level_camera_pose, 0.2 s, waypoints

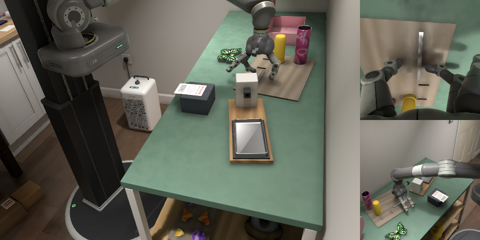R 268 706 1215, 0 100 0, -88 0 48, 54, tips 0 -56 176, 30 124 157, 0 22 160, -30 125 157. Base. Camera 750, -6 60 79, 99 10 0
R567676554500600500412500548054t500500500i500500500m500500500r500500500 B500500500

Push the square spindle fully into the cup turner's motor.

R567676554500600500412500548061t500489501m500499500r500500499
